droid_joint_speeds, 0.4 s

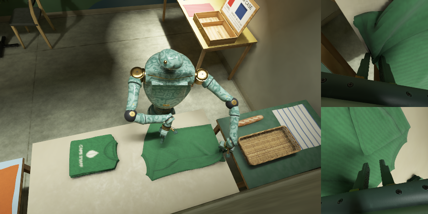R joints 86 12 -108 107 82 -114 -106, 462 -47 901, 54 -20 -82, 75 -34 57, 24. L joints 78 54 -98 62 -111 76 -41, 523 465 824, 1 0 -100, -48 -88 0, 20. Torso joints 343. Base. Camera 972 -185 2293, -51 9 -86, 4 100 8

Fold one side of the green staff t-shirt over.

[0.00, 0.00, 0.00, 0.00, 0.00, 0.00, 0.00, 0.78, 0.02, 0.01, 0.00, 0.02, -0.01, 0.02, 0.00, 0.46, 0.000, 0.000, 0.000, 0.000]
